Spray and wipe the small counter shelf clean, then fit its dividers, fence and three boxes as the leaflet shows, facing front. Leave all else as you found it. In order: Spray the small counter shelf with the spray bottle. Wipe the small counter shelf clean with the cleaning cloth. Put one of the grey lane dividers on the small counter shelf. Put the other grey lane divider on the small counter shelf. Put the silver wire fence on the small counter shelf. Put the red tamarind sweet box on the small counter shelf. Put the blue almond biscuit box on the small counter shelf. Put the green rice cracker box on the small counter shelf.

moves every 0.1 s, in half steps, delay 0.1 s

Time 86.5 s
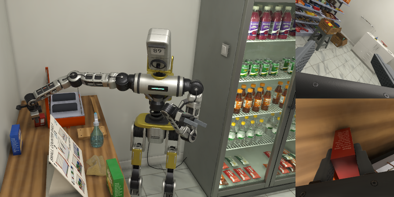C524 R327734665490588546460454579034e394660669 L577681570576506435442460429104e574733633

R527458435500502500500
R535468428500504500500
R542472427496510500500
R546470431492516498500
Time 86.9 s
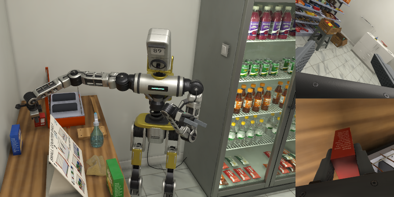C524 R333727652491588546462454581034e394659669 L577681570576506435442460429104e574733633

R547470443487526498500
R547474454486532498500
R548474465483534498500
R548470470483534498500e502494528
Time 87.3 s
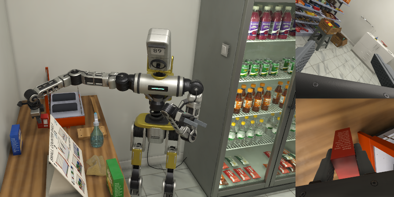C524 R343720640500593538479463591034e394659669 L577681570576506435442460429104e574733633

R551466478483536498500e503496535
R554464484483536498500
R556462494484534501500
R557458501484534501500
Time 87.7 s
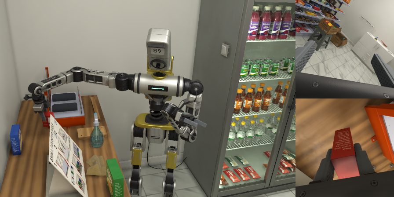C524 R356712636508597523508477597034e396656680 L577681570576506435442460429104e574732633

R559456506482536500500
R560456509482536500500
R559454511484534501500
R557456512487530500500
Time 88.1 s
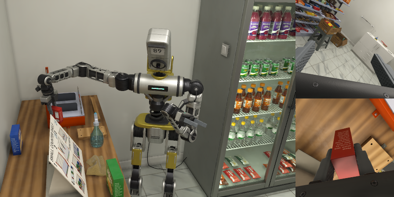C524 R369702638510599507533490594034e402653694 L577681570576506435442460429104e574733633

R544466510489524499500e525500545
R531476506491518500500e516506527
R516488503496510500500
R505496503
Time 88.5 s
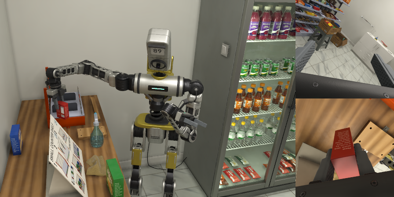C524 R376697639510599500546496589034e405653701 L577681570576506435442460429104e574733633

hold
hold
B500500496
B500500483
B500500467
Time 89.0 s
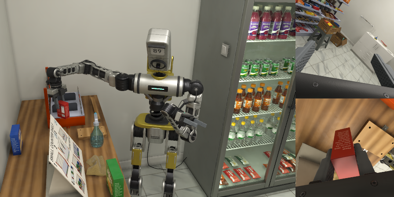C524 R376696642510599500548495588034e406653704 L575681569574506433440460430104e573733632

L497500501 B500500451
R499500502 B500500440
L498500499 B500500435
R499500502 B500500435
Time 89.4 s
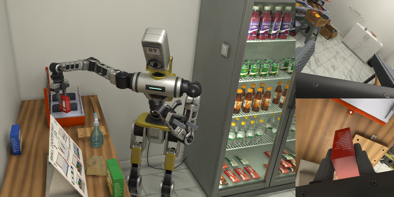C524 R374697664510599498560495580034e411653718 L560681563564506423431460439104e568733626

B500500439
B500500449
B500500463
R501498498 L503500499 B500500480
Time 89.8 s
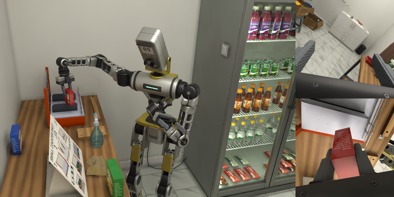C524 R375697692510599496574496567034e424653740 L540681558549506413421460453104e558733618

hold
R500500496 L503500499
hold
hold
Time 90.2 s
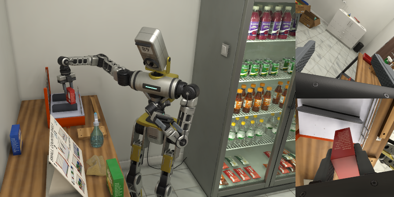C524 R376697693510599496574495567034e425653741 L539681558548506412421460454104e558733618

hold
R514500507497512501500
R530500512497524501500
R537500516495530502500
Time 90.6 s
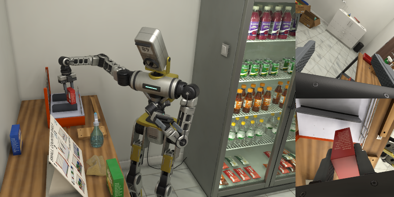C524 R379697694509599494580497560034e428653744 L539681558548506412421460454104e558733618

R532500516495534502500
R527502513497536501500
R520504510497534501500e532506517
R510506507497528501500
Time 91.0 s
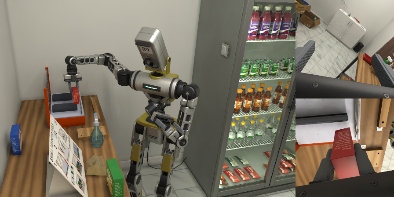C524 R384697697505599490592499540034e435652748 L539681558548506412421460454104e558733618

R505504504500520500500
R503502504500510500500
hold
R500500500500500500500
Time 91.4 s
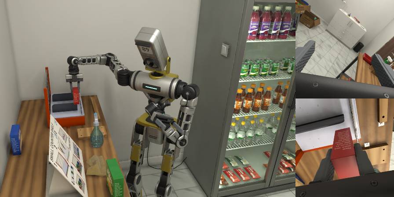C524 R385698698503599489596500528034e439653749 L539681558548506412421460454104e558733618

hold
R501504498
R503524499
R503546499
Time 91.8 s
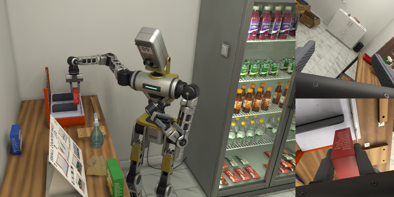C524 R385699698503599489596500528034e439653749 L539681558548506412421460454104e558733618

R502558501
R504560502e506516505
R504552500
R504542500
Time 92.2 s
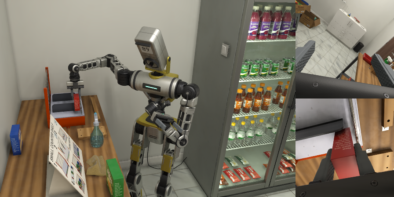C524 R386713698504599489596500528034e440656750 L539681558548506412421460454104e559732618

R506532501
R505522503
R504512502
hold
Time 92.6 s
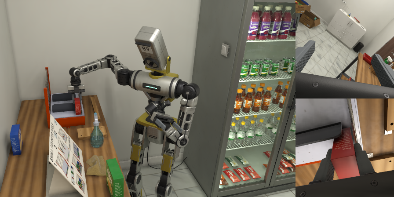C524 R387718698503599489596500528034e440656750 L539681558548506412421460454104e559732618

hold
R500502500500500500525
hold
R500500500
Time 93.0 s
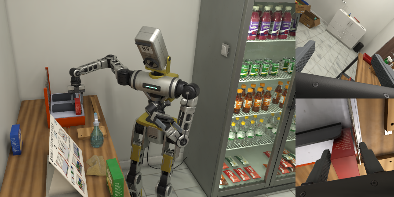C524 R387718698503599489596500528059e440656750 L539681558548506412421460454104e559732618

hold
R500482500
R499452502
R488430497504502502515e493492497
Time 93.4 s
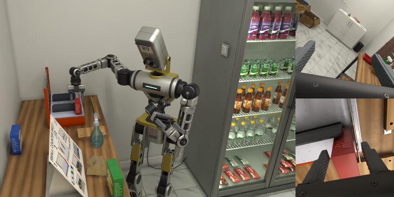C524 R387713698503599489596500528059e441655750 L539681558548506412421460454104e559732618

R470424483510502507500
R448444466516504512500
R429478453521504517500
R432498452523504518500
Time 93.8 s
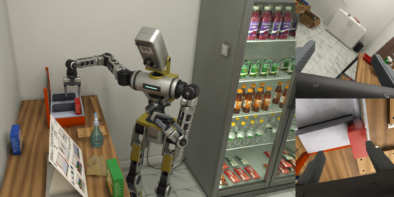C524 R379702693496600498596504526074e434652747 L539681558548506412421460454104e558733618

R450498461519504516500
R472496475511502510500
R489498490505500504500
hold
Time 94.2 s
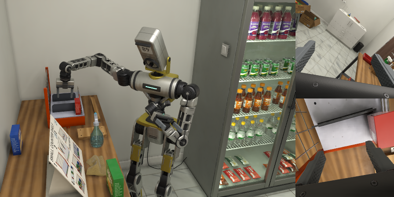C524 R370701686488599509596510525074e421650738 L539681558548506412421460454104e558733618

R500500500
hold
B500500505
B500500519
B500500537
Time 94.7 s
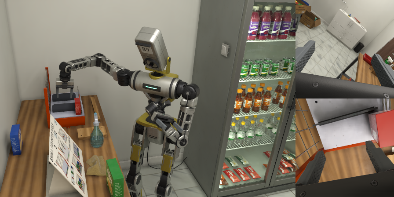C524 R369701683487599509596510527074e419650735 L542681559550506414422460452104e559733619

R500500496 L503500499 B500500550
Re496508498 B500500554
B500500548
B500500534
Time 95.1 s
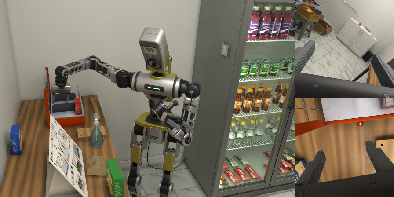C524 R369701661486599507591510540074e412651722 L557681562561506421429460442104e565733623

R501500503 B500500515
R500500504 L497500501
hold
hold
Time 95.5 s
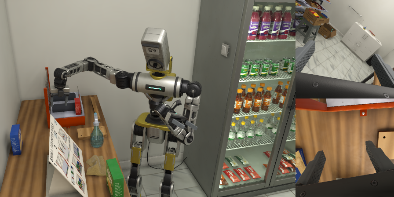C524 R369701655486599507589510544074e409651716 L561681563564506424431460439104e567733626

hold
hold
hold
R478506481498502504500
R456512457495502506500
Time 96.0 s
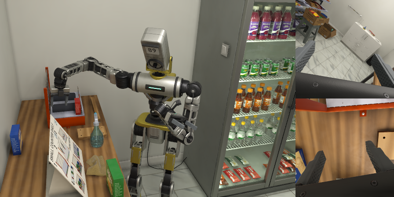C524 R367702653484599506589511543074e408652714 L561681563564506424431460439104e567732626

R442516441491502509500
R432518434489504513500
R429518430489504513500
R429518426489504513500
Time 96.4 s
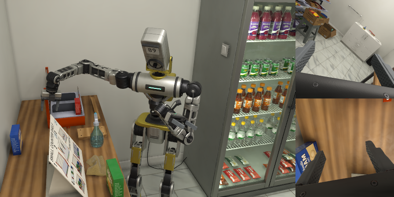C524 R353706639477597500589521540074e401654702 L561681563564506424431460439104e567732626

R429518426489506513500
R429518426489506513500
R430518424489504513500
R433518423489504513500
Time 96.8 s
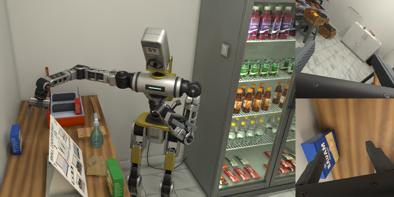C524 R340709625470595495589530535074e396658691 L561681563564506424431460439104e567733626

R435516427489506513500
R440514431490506511500
R453510444491504509500
R467508462493502505500
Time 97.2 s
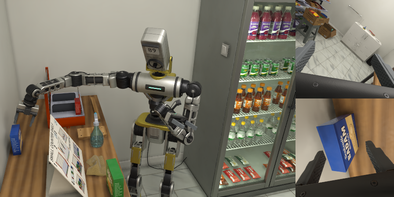C524 R327713610463592489588538530074e393664673 L561681563564506424431460439104e567733626

R482502482
hold
hold
hold
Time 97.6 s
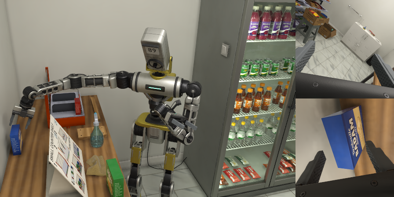C524 R324714606462592487587540528074e394665666 L561681563564506424431460439104e567733626

R490520497
R483540494
R479548492
R479548492499500502500
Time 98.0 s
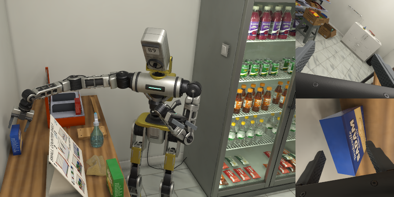C524 R321719606462592488587540528074e394667664 L561681563564506424431460439104e567733626

R481546493
R487542496
R504524502
R523504509500500500492e492490540
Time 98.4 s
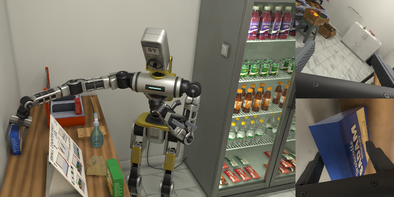C524 R318729604461591487587541528074e395671656 L561681563564506424431460439104e567733626

R533496514
R536500513
R533506509
R527506509
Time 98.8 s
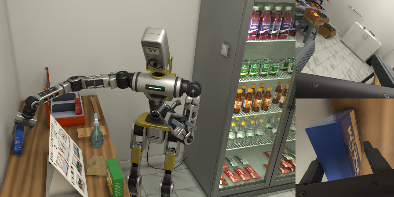C524 R326729607461591487587541528066e394668668 L561681563564506424431460439104e568732626

R515502505
hold
hold
R500500500500500500470
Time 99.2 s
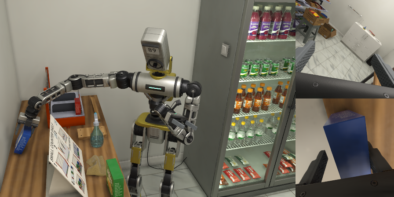C524 R328729608461591487587541528066e394667670 L561681563564506424431460439104e568732626

hold
hold
hold
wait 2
R515476505
